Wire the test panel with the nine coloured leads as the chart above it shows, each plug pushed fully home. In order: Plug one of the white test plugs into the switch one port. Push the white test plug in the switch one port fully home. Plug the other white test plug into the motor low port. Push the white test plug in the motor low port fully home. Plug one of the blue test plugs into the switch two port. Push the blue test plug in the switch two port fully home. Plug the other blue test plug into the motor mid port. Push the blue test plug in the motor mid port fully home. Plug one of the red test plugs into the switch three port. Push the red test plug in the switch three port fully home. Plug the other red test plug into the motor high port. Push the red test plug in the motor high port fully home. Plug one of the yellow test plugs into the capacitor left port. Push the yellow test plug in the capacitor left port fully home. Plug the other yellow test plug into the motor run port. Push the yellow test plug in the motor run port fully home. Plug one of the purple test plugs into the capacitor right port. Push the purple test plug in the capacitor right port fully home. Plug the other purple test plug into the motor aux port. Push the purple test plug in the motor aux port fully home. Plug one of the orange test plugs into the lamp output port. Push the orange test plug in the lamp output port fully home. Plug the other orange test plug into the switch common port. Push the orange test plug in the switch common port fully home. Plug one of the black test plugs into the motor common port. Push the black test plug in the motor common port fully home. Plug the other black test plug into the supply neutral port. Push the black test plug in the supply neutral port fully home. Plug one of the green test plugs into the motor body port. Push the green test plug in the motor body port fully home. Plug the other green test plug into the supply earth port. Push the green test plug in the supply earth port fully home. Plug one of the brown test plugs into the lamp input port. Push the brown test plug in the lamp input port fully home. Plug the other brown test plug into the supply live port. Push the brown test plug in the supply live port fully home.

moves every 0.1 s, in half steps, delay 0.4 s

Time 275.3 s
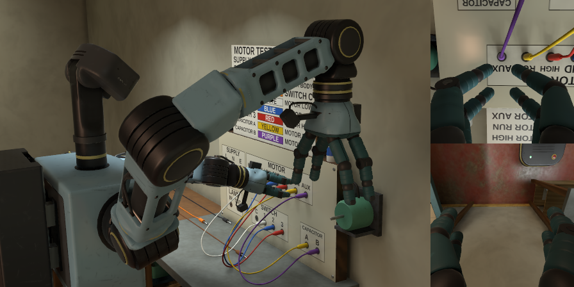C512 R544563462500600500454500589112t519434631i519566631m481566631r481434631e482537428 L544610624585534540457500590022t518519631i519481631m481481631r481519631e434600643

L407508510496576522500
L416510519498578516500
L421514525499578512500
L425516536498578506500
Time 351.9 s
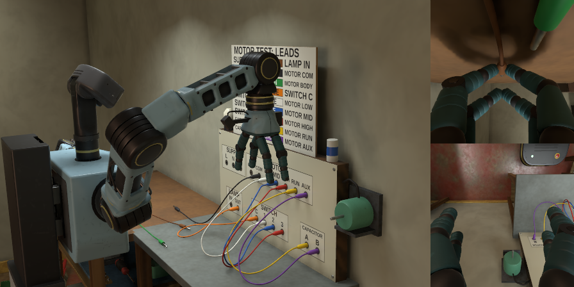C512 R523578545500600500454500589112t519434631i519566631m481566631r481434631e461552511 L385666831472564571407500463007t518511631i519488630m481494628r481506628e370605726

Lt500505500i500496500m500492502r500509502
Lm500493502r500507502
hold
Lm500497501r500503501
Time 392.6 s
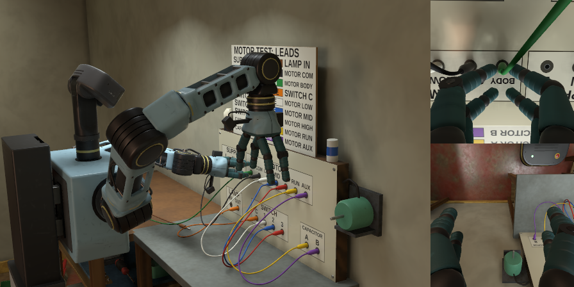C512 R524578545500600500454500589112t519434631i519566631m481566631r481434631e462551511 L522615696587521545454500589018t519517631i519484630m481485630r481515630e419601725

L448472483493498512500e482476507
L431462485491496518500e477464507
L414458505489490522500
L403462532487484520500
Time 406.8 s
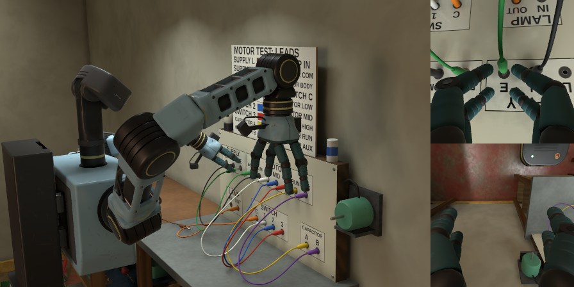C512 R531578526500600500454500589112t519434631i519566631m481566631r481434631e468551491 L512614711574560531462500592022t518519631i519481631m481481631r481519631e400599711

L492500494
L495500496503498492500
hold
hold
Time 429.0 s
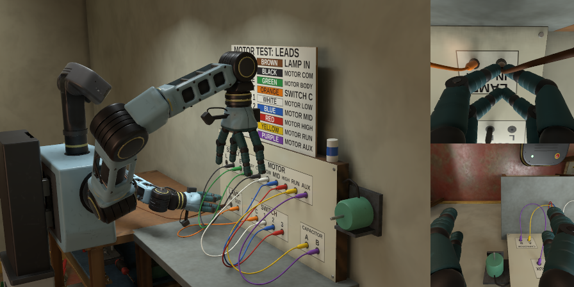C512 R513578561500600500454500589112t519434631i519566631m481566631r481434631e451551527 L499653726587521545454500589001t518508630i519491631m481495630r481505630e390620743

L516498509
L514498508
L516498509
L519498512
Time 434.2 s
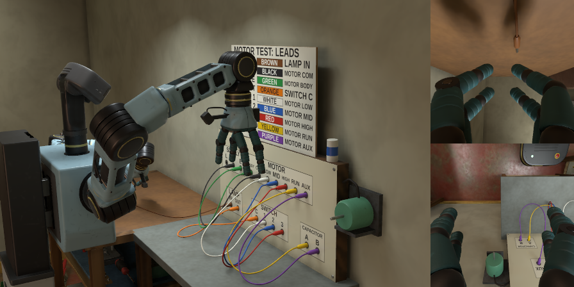C512 R513578561500600500454500589112t519434631i519566631m481566631r481434631e451551527 L413651799462565566413500451022t519519631i519481631m481481631r481519631e360603743

hold
hold
hold
L493506500500498500500
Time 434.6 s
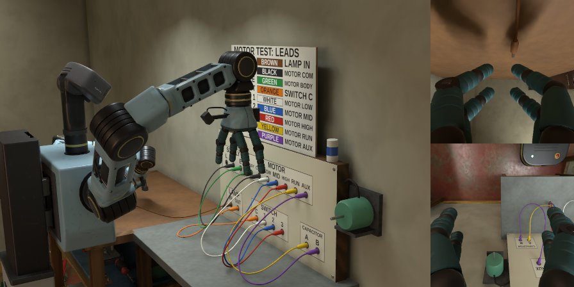C512 R513578561500600500454500589112t519434631i519566631m481566631r481434631e451551527 L410655802457565563417500444022t519519631i519481631m481481631r481519631e363604743

L487514500
L474528501
L469538501500498500500
L466542502500498500500
L472540504
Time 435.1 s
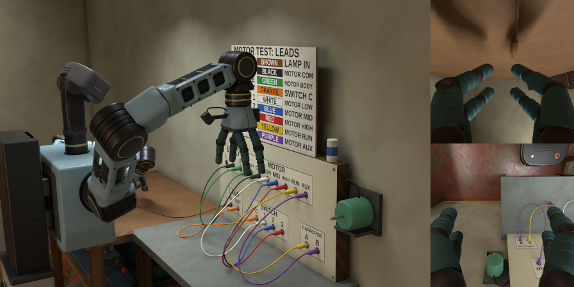C512 R513578561500600500454500589112t519434631i519566631m481566631r481434631e451551527 L410656802457564563417500444022t519519631i519481631m481481631r481519631e363604743

L479534504500498500500
L488528503t500496500i500504500m500504500r500496500
L493520502t500497499i500504499m500505499r500495499
L496512502t500497500i500503500m500503500r500497500
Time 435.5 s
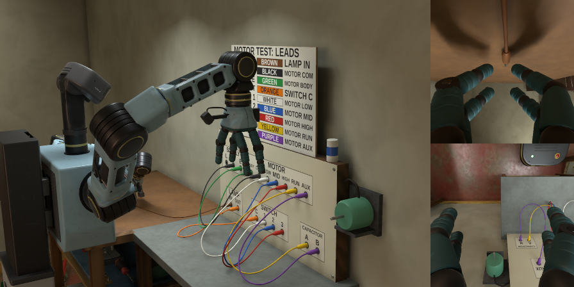C512 R512578561500600500454500589112t519434631i519566631m481566631r481434631e451551527 L405662803456564563418500443022t519519631i519481631m481481631r481519631e361604743

L497506500t500497499i500504499m500505499r500496499
Lt500494498i500509497m500509497r500491497
L497504500500500500500t500491497i500514495m500513495r500487495
hold
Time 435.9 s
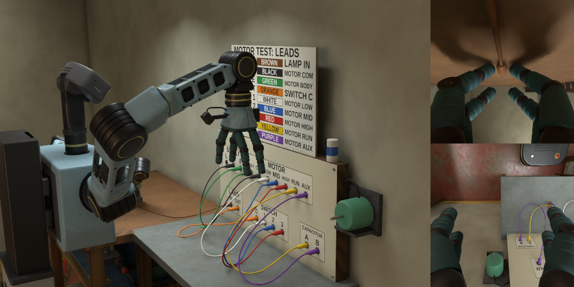C512 R513578561500600500454500589112t519434631i519566631m481566631r481434631e451551527 L403667804455564562419499442016t519516631i519484630m481484631r481516631e361605743

Lt500494498i500511496m500507497r500493497
Lt500493498i500511496m500506498r500494498
L498498499
L498490499i500512496
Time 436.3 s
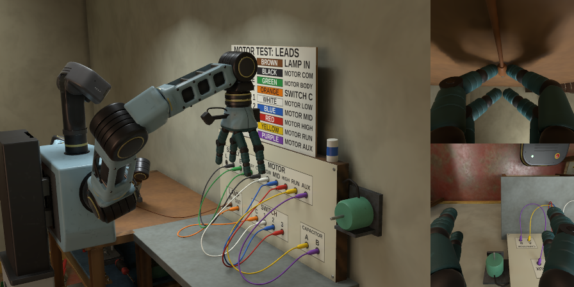C512 R513578561500600500454500589112t519434631i519566631m481566631r481434631e451551527 L403667804456564562419500442008t518512629i519487629m481493628r481507628e361605743

L501480496
L503470492t500494498i500510496m500505498r500496498
L506462489t500497499i500506498m500501500r500500501
L507460485t500498500i500504499m500499501r500501501
L509462484
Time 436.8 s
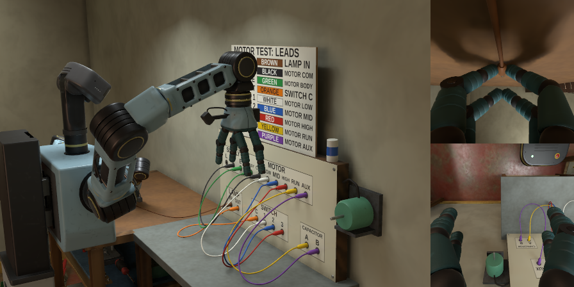C512 R513578561500600500454500589112t519434631i519566631m481566631r481434631e451551527 L403666804455564562419500442007t518511630i519488630m481494628r481506628e361605743

L508470486t500497499
L504480491t500496499i500506499m500501500r500499500
hold
hold
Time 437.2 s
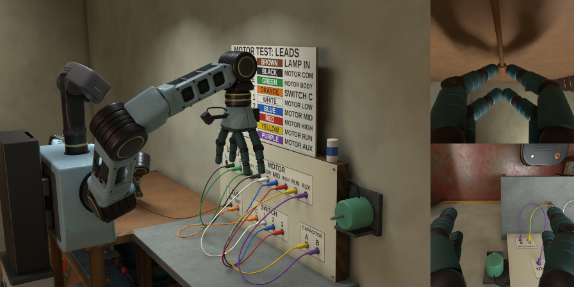C512 R513578561500600500454500589112t519434631i519566631m481566631r481434631e451551527 L404661802456564562418500442008t518512630i519487630m481493629r481508629e360604743

hold
hold
hold
hold
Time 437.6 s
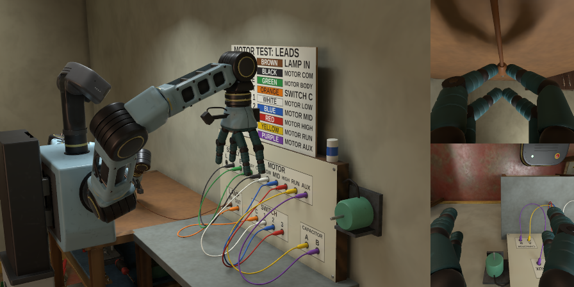C512 R513578561500600500454500589112t519434631i519566631m481566631r481434631e451551527 L405657801455564562418500442008t518512631i519487631m481493629r481508629e359603742

L500500497
hold
hold
L500498497
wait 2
L504488495500502500500
L510474493500506500500
L521450486500514500500
L533430477500522500500
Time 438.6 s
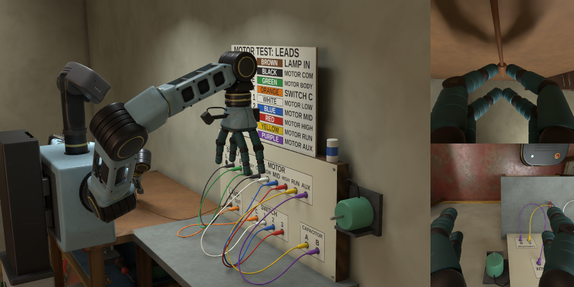C512 R513578561500600500454500589112t519434631i519566631m481566631r481434631e451551527 L405658800455564562419500442008t518512631i519487631m481493629r481508629e359603742

L546418462500532500500
L558416446500542500500t500495498i500508497m500503499r500497499
L571418431500550500500t500494498i500510496m500505498r500496498
L579422417500556500500t500493497i500511495m500506497r500494497
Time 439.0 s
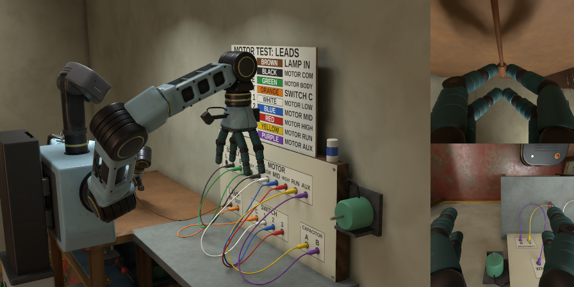C512 R513578561500600500454500589112t519434631i519566631m481566631r481434631e451551527 L408653799458564564416500446008t518512631i519487631m481493629r481508629e359602742

L585426409500562500500t500492497i500512495m500507497r500493497
L587428405500564500500t500491496i500513494m500508496r500492496
L588432404500564500500i500514494
L590438402500564500500
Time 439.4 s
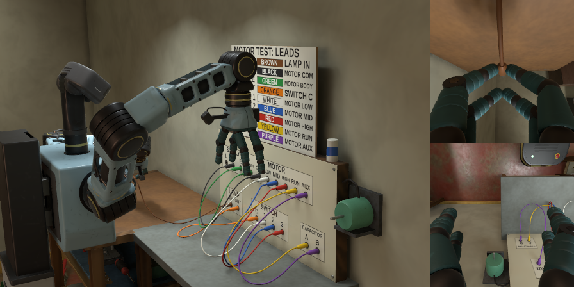C512 R513578561500600500454500589112t519434631i519566631m481566631r481434631e451551527 L418639790475565572405500468007t518511631i519488631m481494629r481507629e356600741

L592444399500566500500
L593450398500568500500
L596454397500568500500
Re500502500 L597458396498568499500e542492512
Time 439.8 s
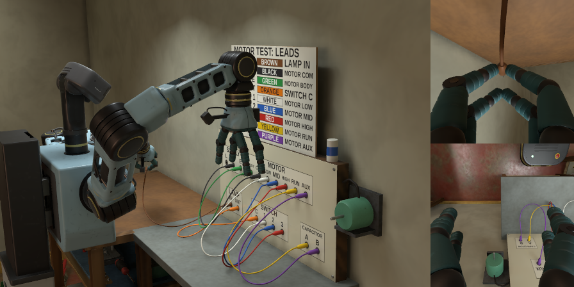C512 R513578561500600500454500589112t519434631i519566631m481566631r481434631e451551527 L433627775502564576400500503006t518511630i519488631m481494629r481506629e356599741

L597460396498568499500
L597462396500568497500
L592468402498564499500
L589476410498558499500
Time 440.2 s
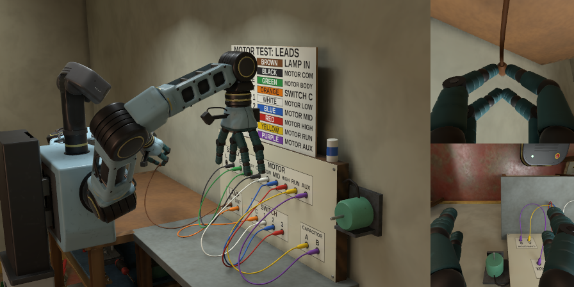C512 R513578561500600500454500589112t519434631i519566631m481566631r481434631e451551527 L450619759530564570408499540006t518511630i519488631m481494629r481506629e361599743

L583484420498550499500
L579494429498544499500
L574500439498538499500
L572504449497532500500
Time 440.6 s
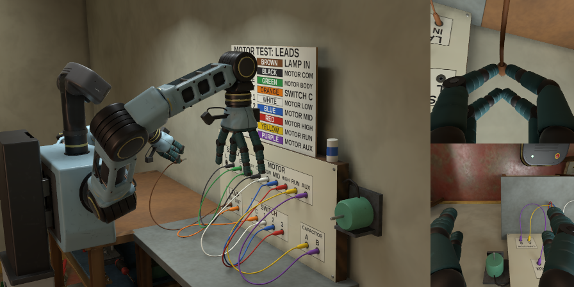C512 R513578561500600500454500589112t519434631i519566631m481566631r481434631e451551527 L466613742553565554429499570006t518511630i519488631m481494629r481506629e370598745

L565506467500524500500
L561508486500518500500
L554508501
L547508514
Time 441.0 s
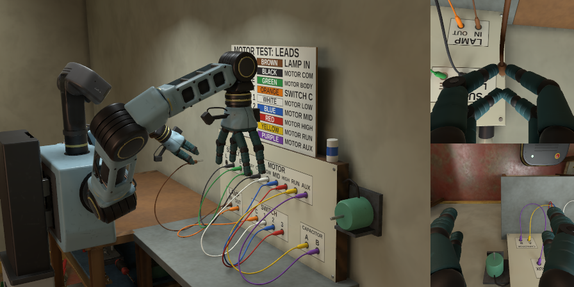C512 R513578561500600500454500589112t519434631i519566631m481566631r481434631e451551527 L480612730565565540448500585006t518511630i519488631m481494629r481506629e380598746

L536508515
L526506512
hold
Lt500495498i499510496m500504498r500496499
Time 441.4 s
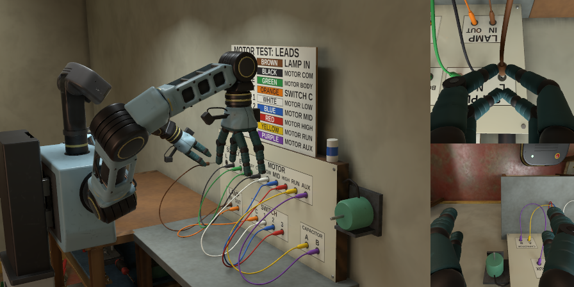C512 R513578561500600500454500589112t519434631i519566631m481566631r481434631e451551527 L490613728568566533456499590006t518511630i519488631m481494629r481506629e388599746

Lt500497499i499506498m500500499r500500501
Li499506498
Li499506498m500501500r500499500
Li499506497r500499499
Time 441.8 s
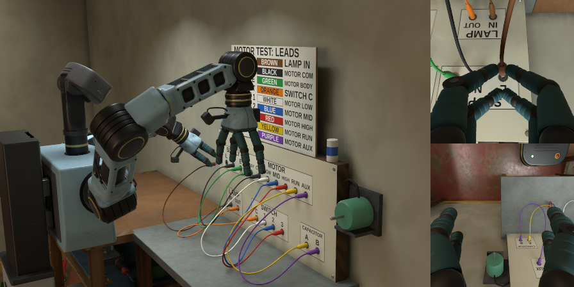C512 R513578561500600500454500589112t519434631i519566631m481566631r481434631e451551527 L495614730568565533457500590006t518511630i519488631m481494629r481506629e392600745

hold
hold
L497498500
hold
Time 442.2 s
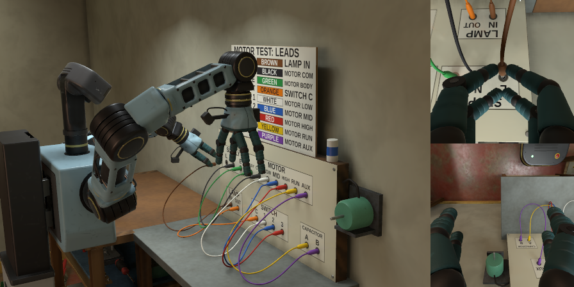C512 R513578561500600500454500589112t519434631i519566631m481566631r481434631e451551527 L495614730568565533457500590008t518512631i519488631m481493629r481508630e392600745

hold
L505500506498496503500e510492497
L513500510495494506500
L519498512495494506500
L520498510
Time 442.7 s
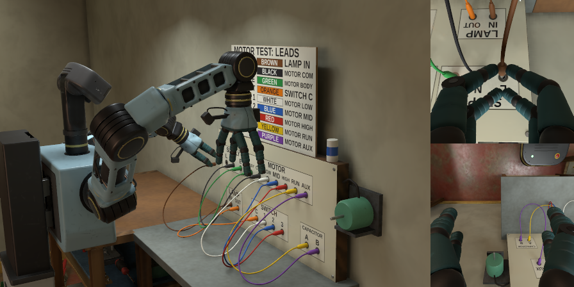C512 R513578561500600500454500589112t519434631i519566631m481566631r481434631e451551527 L495614730568565533457500590008t518512631i519488630m481494629r481508629e392600745

L520498510
L519498512
L514498508505500494500
L506500505507500488500t500497499i499505498
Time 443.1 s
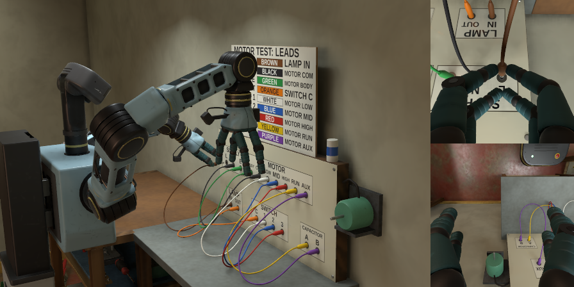C512 R513578561500600500454500589112t519434631i519566631m481566631r481434631e451551527 L497614731566568533455500589008t518512631i519488630m481494629r481508629e394598745

L500500503507500488500t500499500i500502500m500501500r500499500
Lt500501500i500499500m500499500r500501500
Lt500503500i500497500m500497500r500503500
Lt500505500i500495500m500494500r500506500
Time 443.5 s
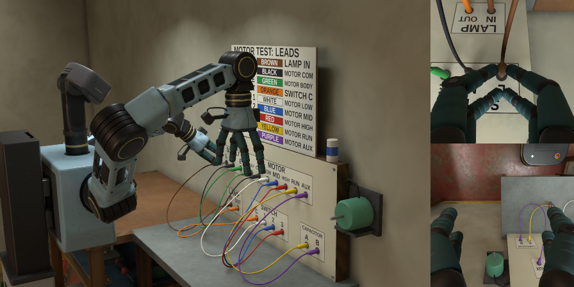C512 R513578561500600500454500589112t519434631i519566631m481566631r481434631e451551527 L500614733565568534454500589008t518512631i519488630m481494629r481508629e397598744

Lt500506500i500494500m500491501r500508501
Li500496500m500491501r500508501
Lm500493501
Lm500496501
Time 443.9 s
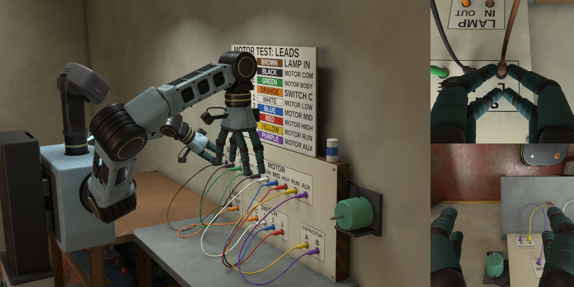C512 R513578561500600500454500589112t519434631i519566631m481566631r481434631e451551527 L500614733569563535454500589010t518513631i519486631m481493629r481509630e395599745

Lr500502501
L497498500501500498500
L496500499504500491500m500499500
L492502497509500482500
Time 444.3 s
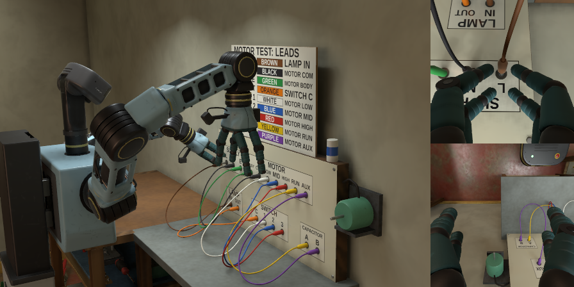C512 R513578561500600500454500589112t519434631i519566631m481566631r481434631e451551527 L501614733569563536454500589021t518519631i519481631m481483630r481517630e395599745

L488506493513500473500
L484508491517500468500
L483508489517500468500
L483504489515500471500
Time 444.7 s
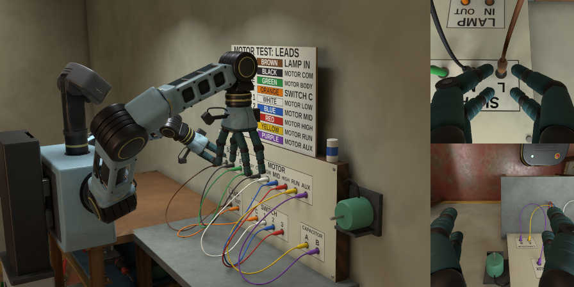C512 R513578561500600500454500589112t519434631i519566631m481566631r481434631e451551527 L500614733570561536454500589022t518519631i519481631m481481631r481519631e395600745

L489502492510502480500
hold
L497500498
hold
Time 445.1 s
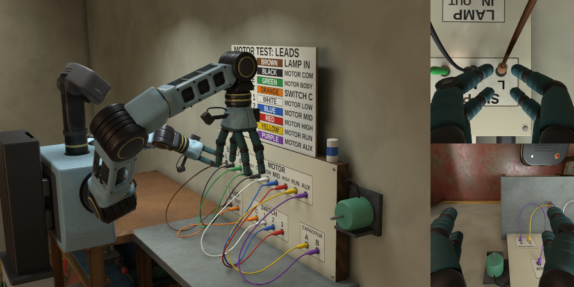C512 R513578561500600500454500589112t519434631i519566631m481566631r481434631e451551527 L499615732579544542454500589022t518519631i519481631m481481631r481519631e389603746

L497498500
hold
L494500501501498496500t500496500i500504500m500504500r500495500
L489504502504498488500
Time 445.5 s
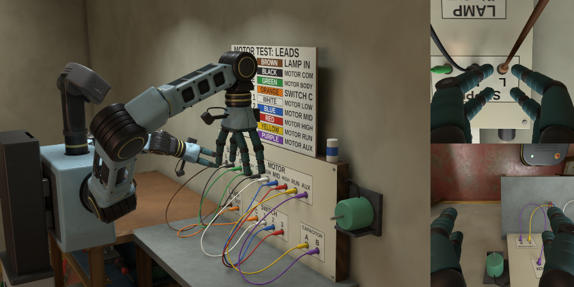C512 R513578561500600500454500589112t519434631i519566631m481566631r481434631e451551527 L498615732582538542455500589022t518519631i519481631m481481631r481519631e387604746

L486506499508500483500t500496500i500504500m500504500r500494500
L487506497509500482500t500496500i500504500m500504500r500494500
L490504497509500484500t500496500i500504500m500504500r500494499
L494502498508500486500t500496500i500504500m500504500r500494499
L496500499506500489500t500496500i500504500m500504500r500495500
L497500498504500491500t500496500i500504500m500504500r500496500
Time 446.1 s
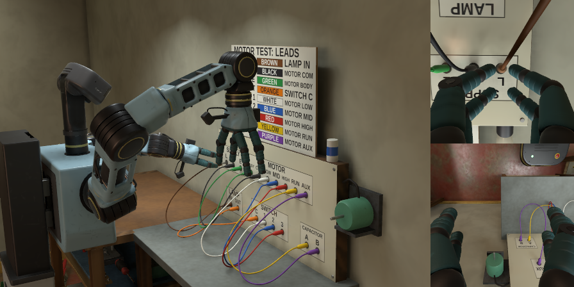C512 R513578561500600500454500589112t519434631i519566631m481566631r481434631e451551527 L497616732584533544454500589014t518515631i519485631m481484631r481515631e385605746

Lt500501500i500499500m500504500r500496500
Lm500504500r500497500
Lm500505500
Lt500494498i500508497m500507497r500493497
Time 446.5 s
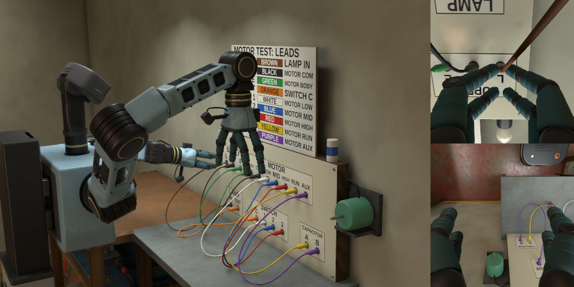C512 R513578561500600500454500589112t519434631i519566631m481566631r481434631e451551527 L496616731586524545454500589006t518511631i519488631m481489631r481508631e383607746

Lt500484493i500523489m500521488r500479487
Lt500477487i500534478m500532476r500467475
Lt500475485i500536474m500535473r500465472
Lt500476485
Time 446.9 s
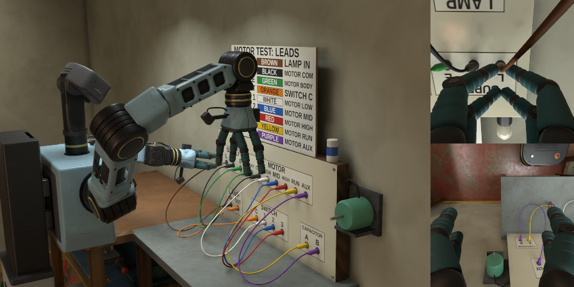C512 R513578561500600500454500589112t519434631i519566631m481566631r481434631e451551527 L496616731587521545454500589008t518511631i519487631m481492631r481506631e382607746

Lt500480488i500531480m500529479r500470478
L498496499t500483491i500526485m500524484r500475483
L501492498t500487494i500520489m500519489r500480488
L503492500t500491496i500515493m500513493r500486492
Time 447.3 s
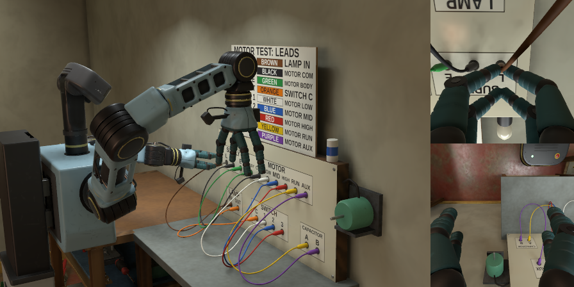C512 R513578561500600500454500589112t519434631i519566631m481566631r481434631e451551527 L496616731587521545454500589001t518508630i519491630m481494630r481504630e382607746

L506492502t500495498i500508497m500507496r500492496
L509496504t500496499i500507498m500506497r500493497
L512496507t500495498i500509496m500508496r500492496
L514498508t500494498i500510496m500510496r500490496
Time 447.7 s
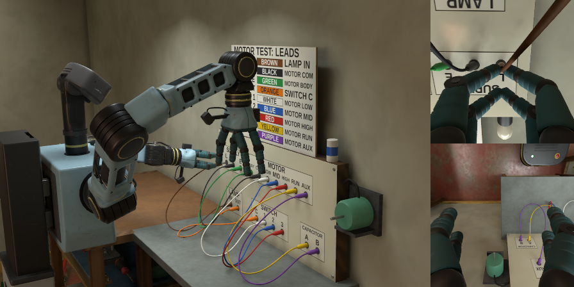C512 R513578561500600500454500589112t519434631i519566631m481566631r481434631e451551527 L496616731587521545454500589001t518508630i519491630m481494630r481504630e383607746

L516498509t500493497i500512495m500511495r500489495
L517500508t500492497i500513495m500512495r500488494
L516498509i500514494m500513494r500487493
L519500512t500491496i500515493m500515493r500485492
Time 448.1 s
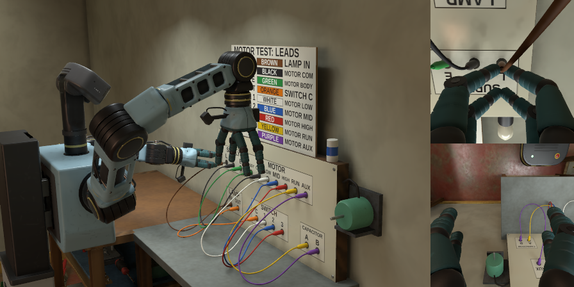C512 R512578561500600500454500589112t519434631i519566631m481566631r481434631e451551527 L497615731587522545454500589003t518509630i519490630m481493630r481505630e384607746

L520500513t500490496i500516493m500516492
L522500514t500489495i500517492m500517491r500483491
L525502514i500519491m500518490r500482490
L520502513t500488494i500520490m500519489r500481489
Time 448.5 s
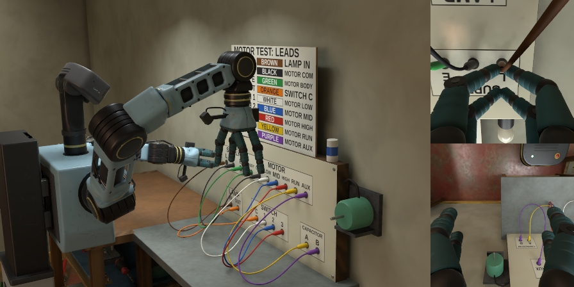C512 R512577561500600500454500589112t519434631i519566631m481566631r481434631e451551527 L499615732587522545454500589002t519509630i519490630m481493630r481504630e385608746

L517500511t500487494i500521489m500520489r500480488e510494500
Lt500486494i500522489m500521488r500479487
hold
L506502505t500492496i500515493m500514492r500487492
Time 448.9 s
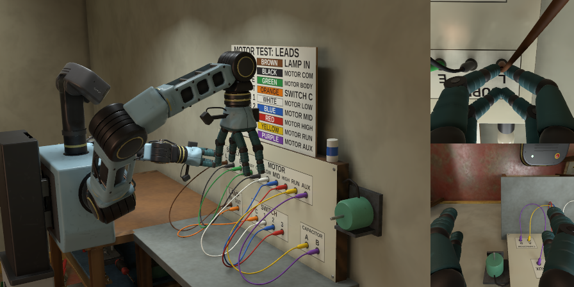C512 R512578561500600500454500589112t519434631i519566631m481566631r481434631e451551527 L501615733587522545454500589002t519508630i519490630m481493630r481504630e387608746

L499502502t500502500i500501498m500499498r500502498
L497502500t500510502i500492501m500489501r500514501
L496502499t500510501i500490501m500488501r500514501
Lt500510501i500490501
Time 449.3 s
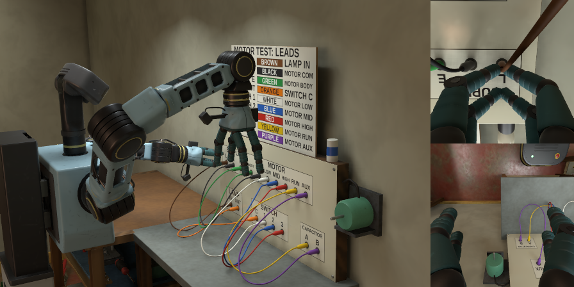C512 R512577561500600500454500589112t519434631i519566631m481566631r481434631e451551527 L501615733587522545454500589002t519508630i519490630m481493630r481504630e387607746

Lt500504501i500495501
Lt500501500
L496498499t500499500
Li500501500
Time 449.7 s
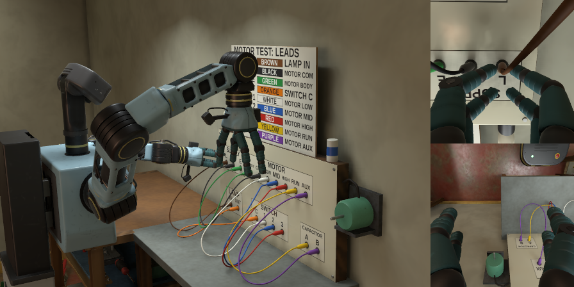C512 R513578561500600500454500589112t519434631i519566631m481566631r481434631e451551527 L502615733587522545454500589018t519518631i519484631m481484631r481515631e387607746

Lt500499500
L496498499
L490496497
L479490491499500502500
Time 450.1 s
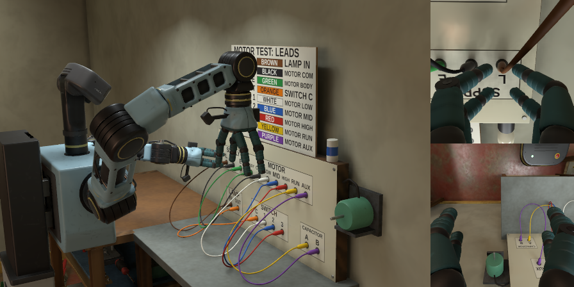C512 R513578561500600500454500589112t519434631i519566631m481566631r481434631e451551527 L501615733587521545454500589024t519520631i519480631m481481631r481519631e386607746

L465478483496500505500
L447464480493498512500
L432450483489496522500
L417444500485490526500t500512500i500488500m500488500r500512500
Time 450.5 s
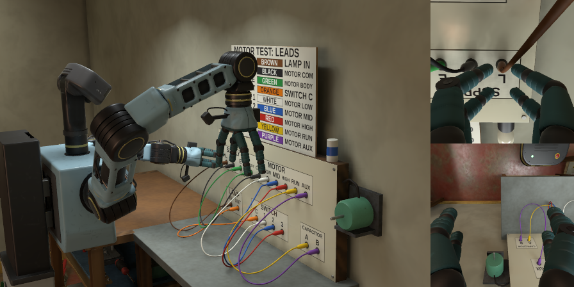C512 R513578561500600500454500589112t519434631i519566631m481566631r481434631e451551527 L500615733587521545454500589022t519519631i519481631m481481631r481519631e386607746

L405446523485482526500t500524500i500476500m500476500r500524500
L396454547485476523500
L392462566487470520500
L392474579488466516500
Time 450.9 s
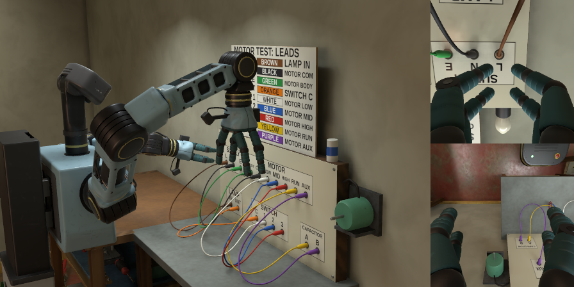C512 R513578561500600500454500589112t519434631i519566631m481566631r481434631e451551527 L491609730584530545453500588023t519519631i519481631m481481631r481519631e382604746

L396486587489462514500
L401498593490462513500
L405504598489462512500
L409510599490462510500
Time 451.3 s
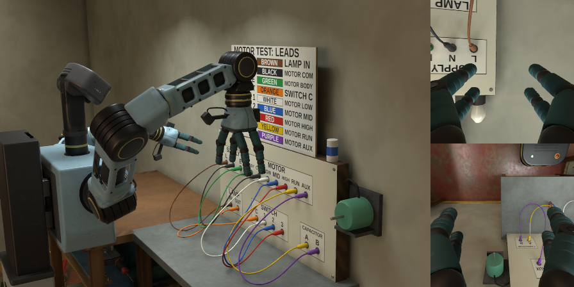C512 R513578561500600500454500589112t519434631i519566631m481566631r481434631e451551527 L475602738573544553441501581067t519542631i519459631m481459631r481541631e372599745

L412512596491462508500
L423510582492468507500
L441508561495474506500
L462504539496484505500
